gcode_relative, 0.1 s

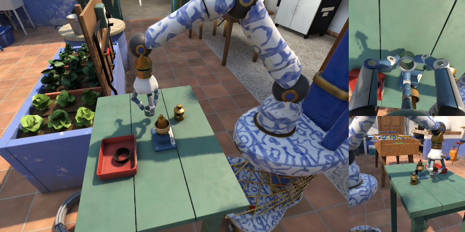R 551 -151 886, 1 0 -100, -94 34 -1, 37, tips 0 -26 146, 22 14 146, -23 13 146. Base. Camera 572 439 1359, -16 -73 -67, -97 23 -2

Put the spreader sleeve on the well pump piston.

G91 G1 X-3.6 Y11.5 Z17.0 A0.0 B0.0 C0.0 S22.2
